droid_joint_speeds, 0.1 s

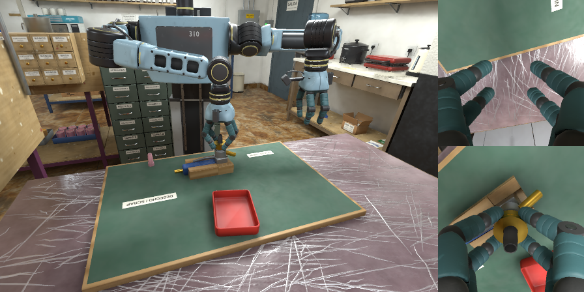R joints 88 -6 -99 83 -90 79 -164, 372 128 110, 0 3 -100, 29 96 2, 15, tips 20 -16 129, 19 16 130, -19 16 130, -19 -17 130. L joints 133 91 -126 123 89 -98 32, 367 393 200, 0 8 -100, -100 0 0, 41, tips 19 29 131, 19 -29 131, -19 -29 131, -19 29 131. Torso joints 682. Base. Camera 1005 107 435, -88 2 -47, 2 100 1

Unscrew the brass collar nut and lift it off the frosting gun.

[0.01, 0.00, 0.00, 0.01, 0.00, 0.00, 0.27, 0.83, 0.003, -0.013, 0.001, 0.000, 0.024, 0.001, 0.000, 0.024, 0.002, 0.000, -0.025, 0.001, 0.00, 0.01, 0.00, 0.00, 0.00, 0.00, 0.00, 0.63, 0.000, 0.000, 0.000, 0.000, 0.000, 0.000, 0.000, 0.000, 0.000, 0.000, 0.000, 0.000, 0.000, 0.000, 0.000, 0.00]
